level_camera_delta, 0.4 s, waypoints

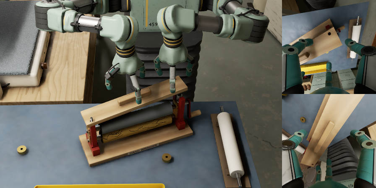R -30 911 1008, 7 100 3, -41 0 91, 124, tips 0 -71 147, 60 35 147, -60 35 147. L 118 899 1041, 8 100 2, 91 -8 40, 94, tips 0 55 147, 48 -28 147, -47 -28 147. Base. Camera 1148, 0 68 73, 100 -1 0

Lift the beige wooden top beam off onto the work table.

R511546501500500499499t500502500i501500500m499500500 L501544512501500500495t500498500i498501500m502501500 B500500500
